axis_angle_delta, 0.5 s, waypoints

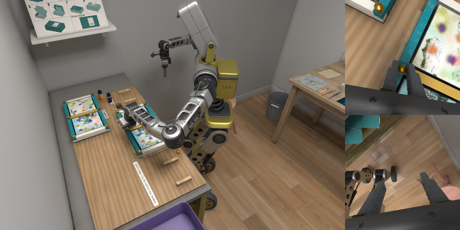R 329 -310 133, 0 0 -100, 17 -99 0, 66. L 474 235 78, 35 -31 -88, -66 -75 0, 17. Base. Camera 100 1150 944, 9 -77 -63, -99 -11 -1

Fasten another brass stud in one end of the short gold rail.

right position: 0.0 0.1 0.1; rotation: 0.11 0.55 0.83 0.4
left position: 0.0 -0.2 -1.2; gripper: 0.0
base: 0.0 0.0 0.0
